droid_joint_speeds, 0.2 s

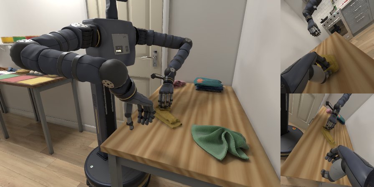R joints 68 60 -77 84 116 -74 -79, 505 -298 898, -1 0 -100, -8 100 0, 34, tips 15 22 124, 21 71 125, 4 72 125, -13 72 122, -28 74 109. L joints 78 44 -121 119 7 -17 63, 395 32 820, 10 -24 -96, -37 89 -26, 1, tips 17 -41 122, 23 -58 126, 4 -57 125, -13 -53 121, -27 -54 109. Torso joints 699. Base. Camera 840 -647 1172, -63 71 -32, 75 66 -2

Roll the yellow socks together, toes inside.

[0.00, 0.00, 0.00, 0.00, 0.00, 0.00, 0.00, 0.64, 0.000, 0.000, 0.000, 0.000, 0.000, 0.000, 0.000, 0.000, 0.000, 0.000, 0.000, 0.000, 0.000, 0.000, 0.000, 0.00, 0.00, 0.00, 0.00, 0.00, 0.00, 0.00, 1.00, 0.000, 0.000, 0.000, 0.000, 0.000, 0.000, 0.000, 0.000, 0.000, 0.000, 0.000, 0.000, -0.001, 0.006, 0.000, 0.000, 0.000, 0.000, 0.00]
